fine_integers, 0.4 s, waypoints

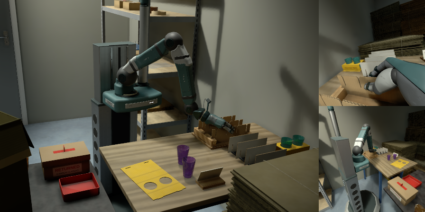R 543 358 80, 24 79 -57, 97 -21 11, 7, tips 16 36 125, 21 57 126, 4 58 126. Base. Camera 1627 -834 760, -78 53 -34, 55 84 4
54288,35776,7981,-18321,-15731,-10605,671,1602,3586,12507,2102,5745,12618,420,5769,12592,0,0,0

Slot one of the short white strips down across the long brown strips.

54294,35788,8690,-18311,-15734,-10612,1827,1547,2866,12434,2104,6440,12550,419,6487,12506,-4,0,3
